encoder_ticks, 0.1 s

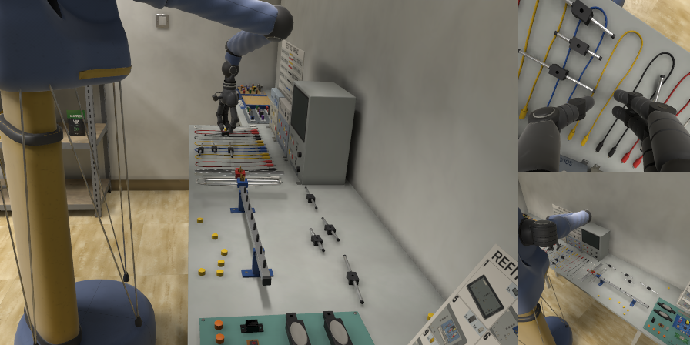R joints 77 19 -103 91 -73 -12 81, 717 -1 83, -1 0 -100, 16 99 0, 31, tips 0 -28 176, 15 26 178, -15 26 178. Torso joints 900. Base. Camera -588 -1599 676, 64 67 -37, 74 -67 6
2923,2269,874,3085,1219,1908,2966,31,0,-28,176,15,26,178,-15,26,178,900,0,0,2048

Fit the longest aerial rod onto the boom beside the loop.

2921,2202,877,2992,1222,1924,2972,31,0,-28,176,15,26,178,-15,26,178,901,0,0,2048
